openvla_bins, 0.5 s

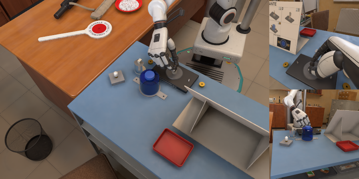R 194 -115 1092, 52 70 48, -51 71 -48, 6, tips 21 45 177, 23 84 179, 9 62 105, -14 57 94, -30 55 85. Base. Camera 926, -5 -56 -82

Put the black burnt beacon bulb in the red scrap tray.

128 124 123 128 128 128 0 129 135 126 129 121 125 128 127 122 128 128 123 129 129 123 128 128 128
